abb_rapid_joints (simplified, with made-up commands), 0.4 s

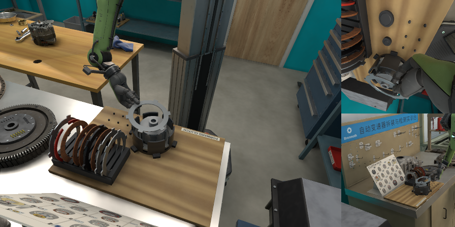R joints -54 39 54 58 -147, 77 -465 132, 97 24 3, 1 9 -100, 0, tips 16 40 124, 27 52 125, 6 52 124, -10 43 56. Torso joints 925. Base. Camera 606 -745 617, -58 48 -66, 59 81 7
MoveAbsJ [-53.9,39.4,54.5,57.9,-146.9], v10, fine, tool0;
g_MoveTo 0.0;
Set_thumb [15.8,40.3,124.0];
Set_index [26.9,51.7,124.7];
Set_middle [5.7,52.1,124.1];
Set_ring [-9.9,43.0,55.9];
Set_torso [925.5];
Set_base [0.0,0.0,0.0];

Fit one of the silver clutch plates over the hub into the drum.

MoveAbsJ [-51.7,37.4,50.2,60.2,-153.0], v50, fine, tool0;
Set_thumb [18.9,77.3,102.9];
Set_index [19.3,36.2,116.9];
Set_middle [4.8,33.0,111.4];
Set_ring [-9.8,43.0,55.8];
